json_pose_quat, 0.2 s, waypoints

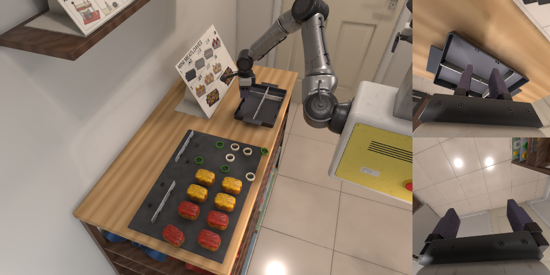R 598 5 300, 0 0 -100, 0 100 0, 94. L 305 602 100, 0 0 -100, 89 45 0, 34. Base. Camera -783 178 992, 60 36 -72, 47 -88 -5
{"right": {"position": [0.598, 0.005, 0.300], "rotation": [0.000, 0.000, -1.000, 0.000], "gripper": 0.094}, "left": {"position": [0.305, 0.602, 0.100], "rotation": [0.001, 0.526, 0.851, -0.001], "gripper": 0.034}, "base": [0.000, 0.000, 0.000]}

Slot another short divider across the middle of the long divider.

{"left": {"position": [0.268, 0.613, 0.100], "rotation": [0.002, 0.455, 0.891, 0.000]}}
